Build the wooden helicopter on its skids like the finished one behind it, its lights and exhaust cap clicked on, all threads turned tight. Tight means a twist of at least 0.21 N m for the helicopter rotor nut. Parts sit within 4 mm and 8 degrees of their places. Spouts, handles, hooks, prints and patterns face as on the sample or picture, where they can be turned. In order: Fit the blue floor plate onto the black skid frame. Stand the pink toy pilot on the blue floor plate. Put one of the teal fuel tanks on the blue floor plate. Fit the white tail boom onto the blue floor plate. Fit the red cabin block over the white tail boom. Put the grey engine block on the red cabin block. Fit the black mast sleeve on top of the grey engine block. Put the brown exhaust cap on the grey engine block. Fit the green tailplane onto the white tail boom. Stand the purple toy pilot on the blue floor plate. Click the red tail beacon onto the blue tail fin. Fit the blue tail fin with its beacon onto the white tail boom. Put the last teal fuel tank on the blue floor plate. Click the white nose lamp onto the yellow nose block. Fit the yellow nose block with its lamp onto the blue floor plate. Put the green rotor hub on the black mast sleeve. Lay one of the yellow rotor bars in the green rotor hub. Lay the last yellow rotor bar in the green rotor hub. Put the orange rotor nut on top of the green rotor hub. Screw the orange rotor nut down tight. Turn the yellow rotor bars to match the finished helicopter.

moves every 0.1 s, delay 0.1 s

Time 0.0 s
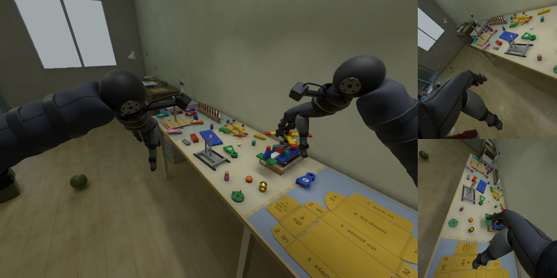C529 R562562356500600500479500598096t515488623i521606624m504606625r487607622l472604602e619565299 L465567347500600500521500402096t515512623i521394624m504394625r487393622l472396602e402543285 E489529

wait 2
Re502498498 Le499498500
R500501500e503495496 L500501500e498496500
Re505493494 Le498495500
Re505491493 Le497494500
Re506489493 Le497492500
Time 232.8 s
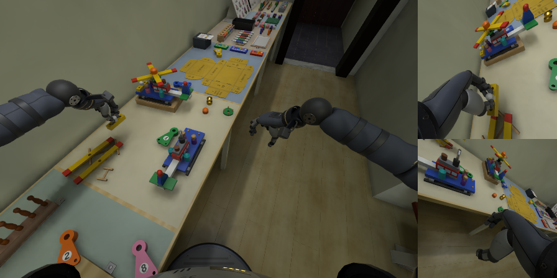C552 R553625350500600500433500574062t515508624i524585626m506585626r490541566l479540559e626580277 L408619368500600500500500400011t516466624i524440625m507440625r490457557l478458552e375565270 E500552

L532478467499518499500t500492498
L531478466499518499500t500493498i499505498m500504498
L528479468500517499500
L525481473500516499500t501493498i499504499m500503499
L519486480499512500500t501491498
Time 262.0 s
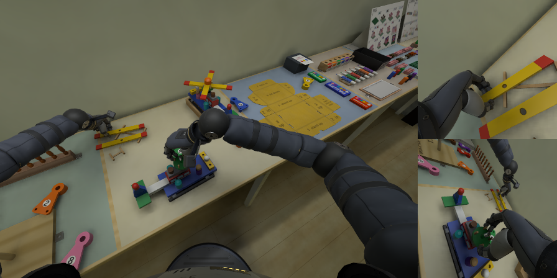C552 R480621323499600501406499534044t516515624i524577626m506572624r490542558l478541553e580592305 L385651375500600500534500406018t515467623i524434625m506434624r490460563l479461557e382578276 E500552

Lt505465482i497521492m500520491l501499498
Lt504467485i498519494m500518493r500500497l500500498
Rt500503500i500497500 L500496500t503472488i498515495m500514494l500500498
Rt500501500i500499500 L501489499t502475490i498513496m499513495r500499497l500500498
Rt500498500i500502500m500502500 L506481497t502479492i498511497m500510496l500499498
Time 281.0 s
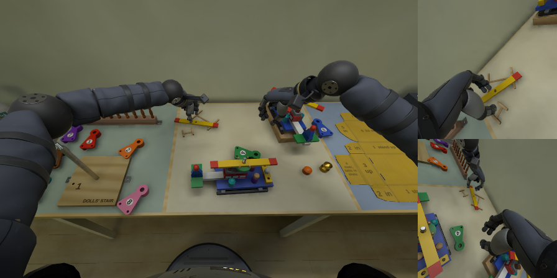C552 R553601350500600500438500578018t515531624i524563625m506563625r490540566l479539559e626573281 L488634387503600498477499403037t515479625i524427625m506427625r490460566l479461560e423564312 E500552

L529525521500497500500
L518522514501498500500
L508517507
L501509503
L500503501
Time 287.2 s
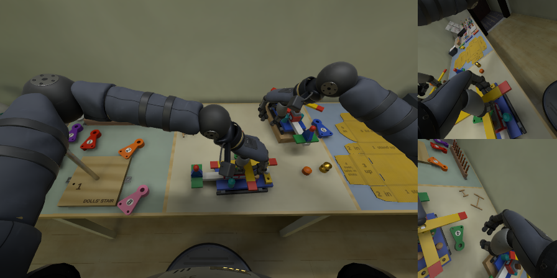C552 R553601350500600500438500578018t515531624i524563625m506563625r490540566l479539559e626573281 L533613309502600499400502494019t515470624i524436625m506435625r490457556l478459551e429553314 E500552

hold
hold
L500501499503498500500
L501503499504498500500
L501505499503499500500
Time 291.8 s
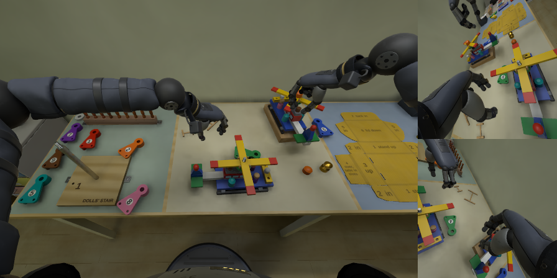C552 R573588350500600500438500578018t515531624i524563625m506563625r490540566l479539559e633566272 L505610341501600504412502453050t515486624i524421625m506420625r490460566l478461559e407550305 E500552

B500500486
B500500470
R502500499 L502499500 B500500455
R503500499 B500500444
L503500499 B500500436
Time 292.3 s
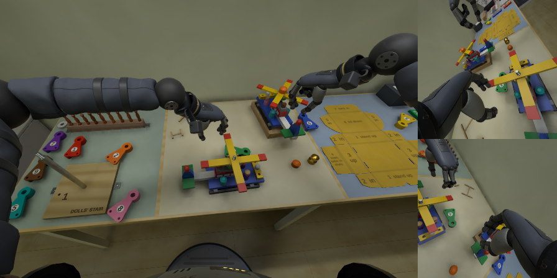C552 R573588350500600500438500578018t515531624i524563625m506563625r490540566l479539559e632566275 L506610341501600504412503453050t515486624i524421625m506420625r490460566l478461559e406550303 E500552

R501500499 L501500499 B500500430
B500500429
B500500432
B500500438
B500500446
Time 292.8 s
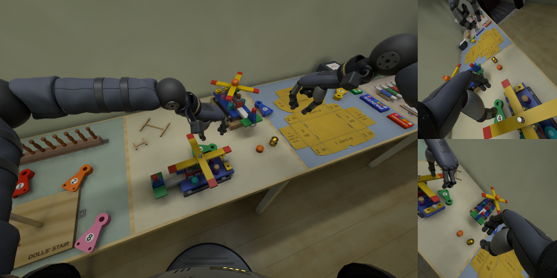C552 R573588350500600500438500578018t515531624i524563625m506563625r490540566l479539559e633566272 L506610341501600504412502453050t515486624i524421625m506420625r490460566l478461559e408550306 E500552

B500500458
R498499500 B500500473
L498500500 B500500489
R497500501
hold
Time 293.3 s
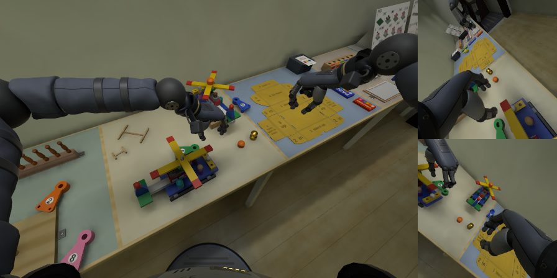C552 R573588350500600500438500578018t515531624i524563625m506563625r490540566l479539559e633566272 L505610341501600504412502453050t515486624i524421625m506420625r490460566l478461559e407550306 E500552

L499500500
hold
hold
hold
hold
L506504504500499500500
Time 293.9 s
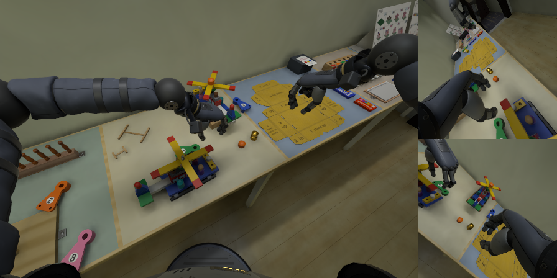C552 R573588350500600500438500578018t515531624i524563625m506563625r490540566l479539559e633566272 L505610341501600504412502453050t515486624i524421625m506420625r490460566l478461559e407550306 E500552

L514509509500498500500
L523515516499496500500
L530521521499495500500
L534528523499495500500
L535532523500495500500
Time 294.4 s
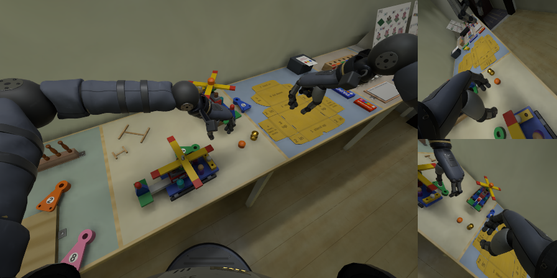C552 R573588350500600500438500578018t515531624i524563625m506563625r490540566l479539559e633566272 L514616347501600502415502448050t515486624i524421625m506420625r490460566l478461559e418554310 E500552

L535533523500494500500e545520509
L535533524500494500500e547519506
L533533523500495500500e545520502
L529531519500496500500
L518524513500497500500
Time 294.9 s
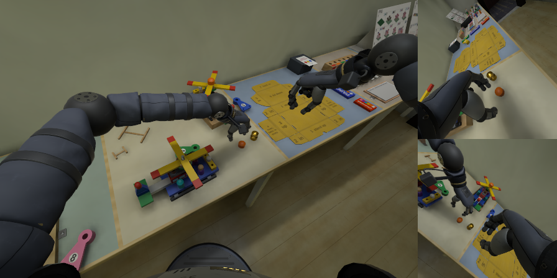C552 R573588350500600500438500578018t515531624i524563625m506563625r490540566l479539559e633566272 L533634360500600500420500440050t515486624i524421625m506420625r490460566l478461559e442565315 E500552

L508518507
L502510503
L500504500
L500501500
hold
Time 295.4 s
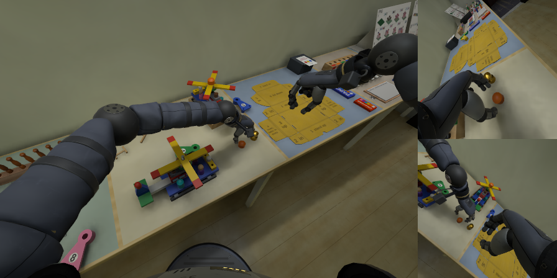C552 R573588350500600500438500578018t515531624i524563625m506563625r490540566l479539559e633566272 L538642364500600500422500438050t515486624i524421625m506420625r490460566l478461559e451571314 E500552

hold
hold
hold
L501504498500499500500
L503510497
L503516497
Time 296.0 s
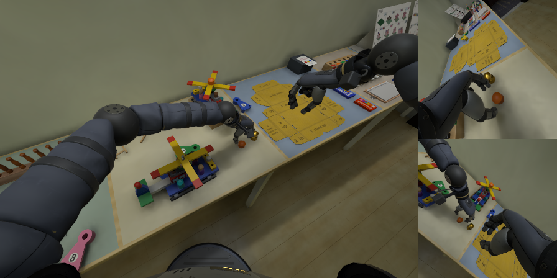C552 R573588350500600500438500578018t515531624i524563625m506563625r490540566l479539559e633566272 L539644363500600500422500437050t515486624i524421625m506420625r490460566l478461559e452572314 E500552

L501519498
L500516499
L500510499
L499505500
hold
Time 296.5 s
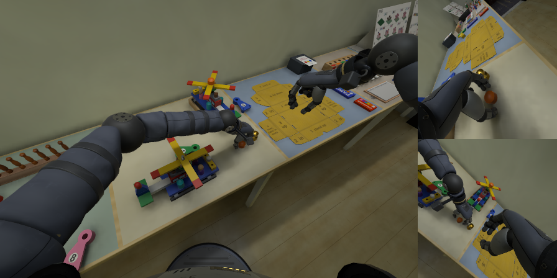C552 R573588350500600500438500578018t515531624i524563625m506563625r490540566l479539559e633566272 L539651363500600500422500437050t515486624i524421625m506420625r490460566l478461559e453577312 E500552

hold
Lt500496500i500504500m500504500
Lt500488500i500512500m500512500
Lt500488500m500512500
Lt500489500i500510500m500511500
Lt501491498i499504499m500504498r500499499
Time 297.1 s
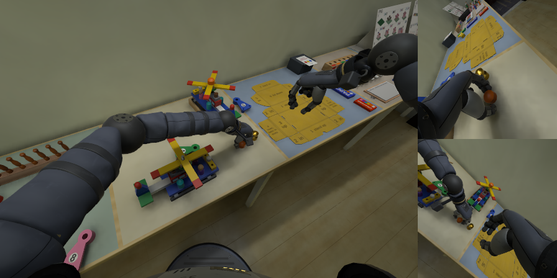C552 R573588350500600500438500578018t515531624i524563625m506563625r490540566l479539559e633566272 L539652363500600500422500437031t515477624i524430625m506430625r490460566l478461559e453577312 E500552

Lt502475492i498511497m500511495r500500497l501500498
Lt504461482i497519493m499518491
Lt504460480i497521492m499520491r500500497l501499497
Lt505460481i497523492m500522491r500500497
Lr500500497l500500498
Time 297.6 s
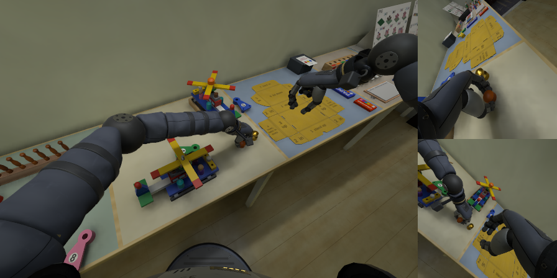C552 R573588350500600500438500578018t515531624i524563625m506563625r490540566l479539559e633566272 L539651363500600500422500437023t516470623i523432625m505433624r490460563l479460556e453577312 E500552

Lt504462482m500521491r500500497l500500498
Lt503466485i497519494m498518492r500500497l500500498
Lt502471488i497515495m498515493l500499498
L500498499t502478492i498512496m499512495r500499497l500499498
L500492499t501480493i498511497m500511496l500499498
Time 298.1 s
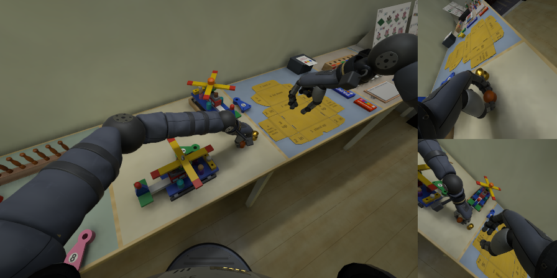C552 R573588350500600500438500578018t515531624i524563625m506563625r490540566l479539559e633566272 L539651363500600500422500437023t515471624i524433625m506433625r490460559l479460553e453577312 E500552

L497484499t501481494l500499498e493488504
L490475494r500499499e482481506
L483468488499501500500t502478493i498512497e472478506
L476465484499502500500t502475491i498513496m500512495r500499499e464477504
L471464481t502472490i498514496m500514495r499499499e459477501
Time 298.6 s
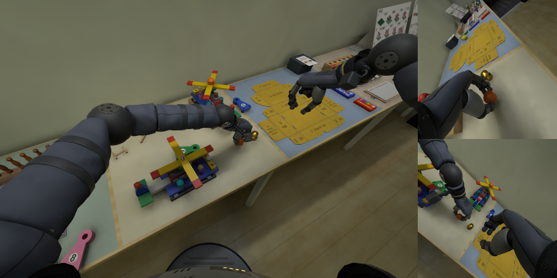C552 R573588350500600500438500578018t515531624i524563625m506563625r490540566l479539559e633566272 L534639359500600500422500438024t515473624i524434625m506434625r490459557l478458551e441567315 E500552

L469465479500502500500t503470489i498515495m500515494e458477498
L468465478499503500500t503469488i497516495r500499499e458476495
L468465478499503500500t503470489
L468466478t503472489i497515495m499514494
L468471478499502500500t503473490i498514495
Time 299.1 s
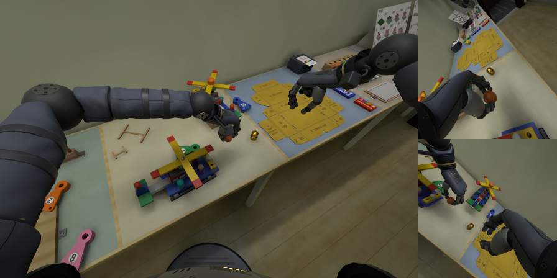C552 R573588350500600500438500578018t515531624i524563625m506563625r490540566l479539559e633566272 L519622349500600500419500441023t515472624i524434625m506434625r490457556l478458551e423557312 E500552

L468477478499503500500t502475491i498513496m500512495
L464484475
L460488473499502500500e461490477
L458491472499503500500e460491473
L459492472499503500500t502476492e461492470
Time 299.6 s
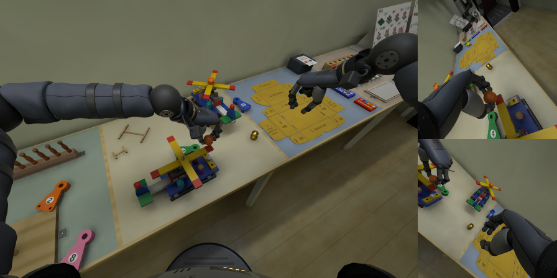C552 R573588350500600500438500578018t515531624i524563625m506563625r490540566l479539559e633566272 L500610335501600500417500444024t515472624i524434625m506434625r490457556l478458551e402550302 E500551

L463494475499503501500e464495470
L470498479i498512496
L481504486499502500500m499512496
L490508493
L495506498
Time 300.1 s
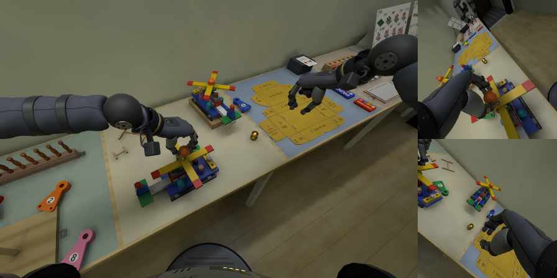C552 R573588351500600500438500578018t515531624i524563625m506563625r490540566l479539559e633566272 L483609323500600499415500447024t515473624i524434625m506434625r490457556l478458551e386549288 E500552

hold
hold
L500500500
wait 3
L500504500501500500500
L500507500
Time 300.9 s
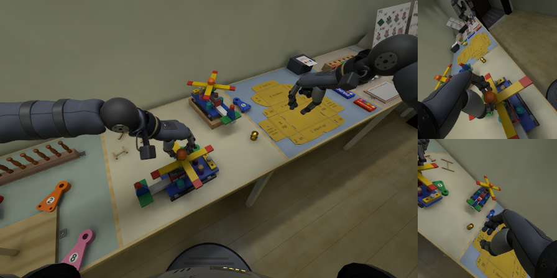C552 R573588350500600500438500578018t515531624i524563625m506563625r490540566l479539559e633566272 L481611323500600499415500448024t515472624i524434625m505434625r490457556l478458551e385550287 E500552

L500509499501500499500
L500509500
L500508500
L500507500
L500504499
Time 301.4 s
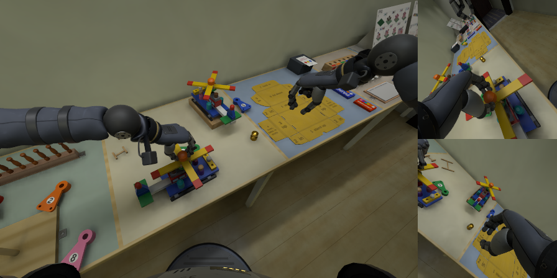C552 R573588350500600500438500578018t515531624i524563625m506563625r490540566l479539559e633566272 L482615323501600500415501448024t515472624i524434625m505434625r490457556l478458551e385553287 E500552

hold
L500500499
hold
R499500499t500504500i500497500m500496500 L500500499500501500500
R495504496501499502500t501506499i499498500m500497499 L500500499500505500500
R489510491503498503500t502519494i498492498m500491496r500500498l500500498 L500500499500512500500
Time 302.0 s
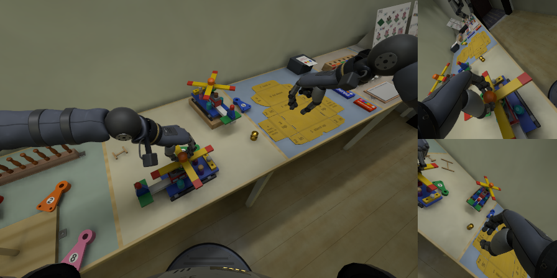C552 R573588350500600500438500578017t515531624i524563625m506563626r490540566l479539559e633566272 L481616323501600500414501448023t515472624i524434625m505434625r490457556l478458551e385553287 E500552

R482515486506497505500t500503499i500499500m500498499r499500500l500499500 L500500499500521500500
R476520482507496507500t501513496i499493498m500493498r500500498l500500499 L500500500500530501500
R473523480507496508500t499493503i501502501m500503502r500500501l500500501 L499500500500536501500
R472524480508495509500t501507498i499496499m500496499r500500499l500500499 L499500500500539500500
R470525479508495509500t499490503i501503501m500504502r500500501l500500501 L499500500500542499500
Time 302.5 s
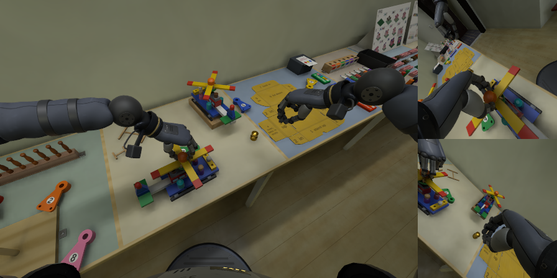C552 R562597343489599510434486574000t516544621i523556624m506555623r490540565l479539559e636568264 L481616323500600500401500489023t515472624i524434625m505433625r490457556l478458551e387553289 E500552

R467528477509495510500i501502501r500500501 L499500500500546500500
R465529475509494511500 L500500500500549500500i498513496m500513494
R466530475509494510500 L500500500500550500500
R466530475510494510500 L500500500500550500500e539502526
R465530474510494511500 L500500500500549501500t503474491i498514496
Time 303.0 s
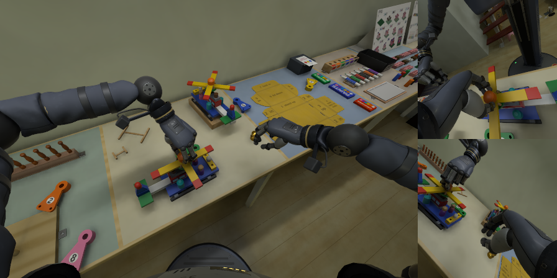C552 R544612331470593523432462563009t515535624i524559625m506559625r490540566l478539559e638574256 L481616323501600499427501568023t515472624i524434625m505434625r490457556l478458551e400559301 E500552

R465530474510494511500 L500500500500547501500
R465530475510494510500 L500500500500542500500e534496516
R465530476509494510500 L499500500500533500500t502474491
R465531476509494510500 L499500500500522500500m501512495
R470528479508495509500 L499500500500512501500
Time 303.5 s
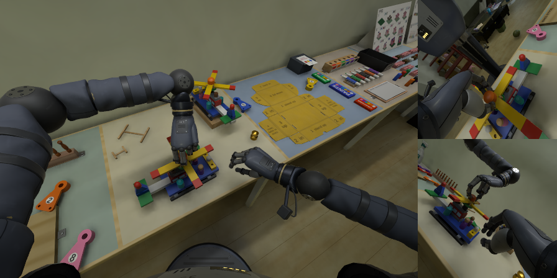C552 R522629316447577535436437544010t515535624i524559625m506559625r490540566l478539559e628598246 L481616323500600499503501600023t516472624i524434625m505434625r490457556l478458551e420558311 E500552

R478521485505497507500
R482518490504497506500 Lt502475491i498513496
R478521489504496506500
R473521493504497505500
R470515503502498503500 Lt502476492m499512496
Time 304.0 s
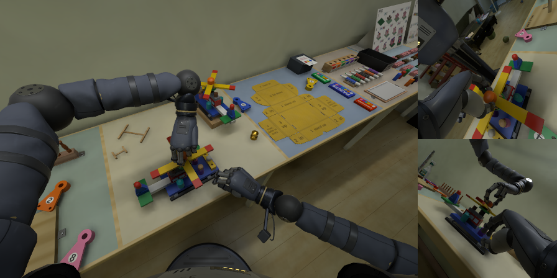C552 R509641308435566538443425533010t515535624i524559625m506559625r490540566l478539559e618610244 L481616323499600499510502599023t515472624i525434625m506434625r490457556l478458551e421557312 E500552

R470508512
R472505516500500501500
R477505513 Lt502477492i497512496
R484505509
R491507505500500499500
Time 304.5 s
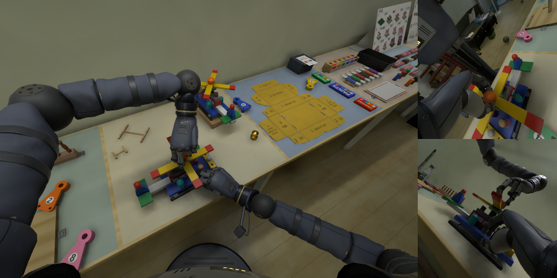C552 R495645314433564538445423532010t515535624i524559625m506559625r490540566l478539559e608618250 L481616323499600499510502600023t514472624i524434625m505434625r490457556l478458551e421557311 E500552

R496507502 Lt503476492
R499507501499500499500
R500508500499500498500
R500509500
hold
